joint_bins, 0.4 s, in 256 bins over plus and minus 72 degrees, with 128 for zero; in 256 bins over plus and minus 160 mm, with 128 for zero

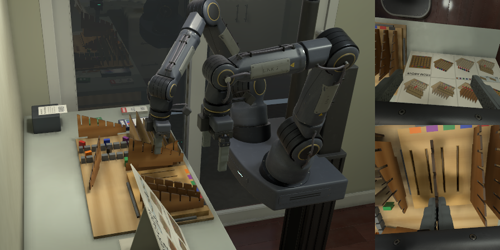R joints -27 39 2 98 -27 53 47, 451 -19 161, 7 0 -100, 1 100 0, 3. L joints 3 3 0 91 -20 85 -2, 388 332 346, 0 0 -100, 0 100 0, 110. Torso joints 588. Base. Camera 780 1313 987, -27 -84 -47, -96 29 4

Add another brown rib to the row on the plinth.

118 142 126 128 125 117 143 0 128 128 128 128 128 128 128 255 128 128 128 128
